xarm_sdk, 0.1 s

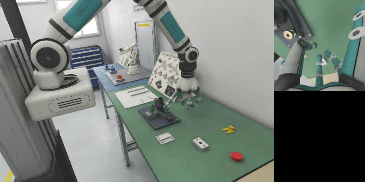R 595 -29 107, 0 1 -100, 21 -98 -1, 32, tips 0 -24 147, 113 -37 129, 14 19 146, -14 20 146, -111 -36 131. Base. Camera 161 -628 515, 27 88 -40, 94 -33 -11
arm.set_servo_cartesian([594.8, -29.2, 107.2, -179.6, 0.0, 12.1])
arm.set_gripper_position(171)
arm.move_thumb(0.0, -24.1, 146.8)
arm.move_index(112.6, -36.6, 129.2)
arm.move_middle(13.7, 19.1, 146.4)
arm.move_ring(-13.9, 19.7, 146.2)
arm.move_little(-111.1, -36.1, 130.9)
base.move(0.0, 0.0, 0.0)

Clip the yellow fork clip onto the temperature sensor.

arm.set_servo_cartesian([617.7, -52.6, 98.9, -179.9, -0.3, -7.4])
arm.set_gripper_position(170)
arm.move_thumb(0.0, -23.8, 146.7)
arm.move_index(112.1, -35.9, 129.7)
arm.move_ring(-13.9, 19.8, 146.2)
arm.move_little(-113.2, -36.7, 128.8)
base.move(-0.1, -0.1, 0.0)
